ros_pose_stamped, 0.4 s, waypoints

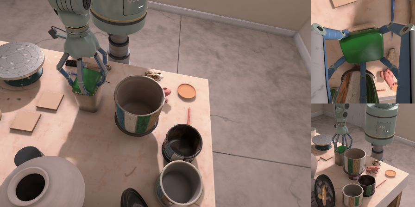R 401 -373 134, 5 3 -100, 39 92 5, 79, tips 0 -59 191, 63 -21 191, 29 40 191, -16 22 191, -49 -16 191. Camera 852 -551 691, -37 45 -81, 62 77 15
pose: {position: {x: 0.4005, y: -0.3733, z: 0.1343}, orientation: {x: 0.200, y: 0.979, z: 0.020, w: 0.020}}
gripper: {position: 0.0788}
thumb: {thumb_x: 0.0000, thumb_y: -0.0594, thumb_z: 0.1911}
index: {index_x: 0.0635, index_y: -0.0206, index_z: 0.1911}
middle: {middle_x: 0.0293, middle_y: 0.0403, middle_z: 0.1905}
ring: {ring_x: -0.0162, ring_y: 0.0223, ring_z: 0.1911}
little: {little_x: -0.0486, little_y: -0.0158, little_z: 0.1910}

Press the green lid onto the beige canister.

pose: {position: {x: 0.3993, y: -0.3730, z: 0.1333}, orientation: {x: 0.199, y: 0.980, z: 0.022, w: 0.021}}
gripper: {position: 0.0638}
thumb: {thumb_x: 0.0000, thumb_y: -0.0289, thumb_z: 0.1866}
index: {index_x: 0.0204, index_y: -0.0066, index_z: 0.1853}
middle: {middle_x: 0.0032, middle_y: 0.0072, middle_z: 0.1798}
ring: {ring_x: 0.0079, ring_y: -0.0118, ring_z: 0.1732}
little: {little_x: -0.0078, little_y: -0.0019, little_z: 0.1803}
